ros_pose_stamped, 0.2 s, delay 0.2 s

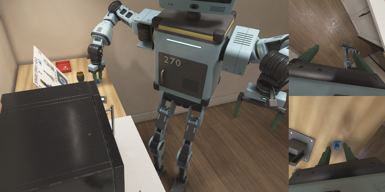R 113 -548 888, 0 0 -100, -100 2 0, 39. L 401 381 1200, -1 0 -100, 0 -100 0, 110. Base. Camera 1087 319 1710, -71 -37 -60, -49 87 4
right_pose: {position: {x: 0.1131, y: -0.5478, z: 0.8883}, orientation: {x: 0.698, y: -0.716, z: 0.002, w: 0.001}}
right_gripper: {position: 0.0395}
left_pose: {position: {x: 0.4011, y: 0.3809, z: 1.1996}, orientation: {x: -1.000, y: 0.002, z: 0.004, w: 0.002}}
left_gripper: {position: 0.1100}
base: {forward: 0.0000, left: 0.0000, turn_left: 0.000}

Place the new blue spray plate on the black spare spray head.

right_pose: {position: {x: 0.1123, y: -0.5480, z: 0.8811}, orientation: {x: 0.698, y: -0.716, z: 0.003, w: 0.001}}
left_pose: {position: {x: 0.4011, y: 0.3808, z: 1.1997}, orientation: {x: -1.000, y: 0.002, z: 0.004, w: 0.002}}
base: {forward: -0.0001, left: -0.0002, turn_left: 0.000}
